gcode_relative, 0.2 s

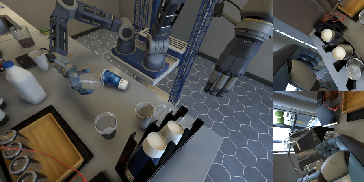R 685 139 248, -43 83 35, 56 55 -61, 67, tips 13 -2 105, 17 76 106, 3 78 105, -11 80 103. L 519 524 395, -14 -3 -99, -98 -13 14, 50, tips 12 -8 104, 18 -71 105, 3 -71 105, -11 -71 102. Camera 846 536 637, -50 -42 -75, -67 74 3

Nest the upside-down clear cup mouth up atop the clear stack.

T1 G91 G1 X-1.2 Y4.4 Z6.2 A1.5 B7.7 C0.5 S52.2
T2 G91 G1 X0.0 Y0.0 Z0.0 A0.0 B0.0 C0.0 S50.5
